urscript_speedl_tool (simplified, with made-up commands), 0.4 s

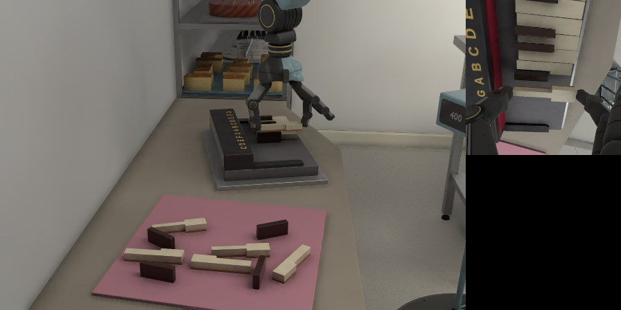R 120 504 1432, 3 100 1, 99 -3 17, 105, tips 0 -63 177, 30 123 159, 0 66 179, -30 126 156. Base. Camera 610, 0 39 92, 100 0 0

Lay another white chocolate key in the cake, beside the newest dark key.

speedl(in_tool([0.009, -0.003, 0.070, 0.00, 0.00, 0.00]), a=5)
rq_move(103)
set_thumb([0.000, 0.000, 0.000])
set_index([0.000, 0.000, 0.000])
set_middle([0.000, 0.000, 0.000])
set_ring([0.000, 0.000, 0.000])
set_base([0.000, 0.000, 0.000])
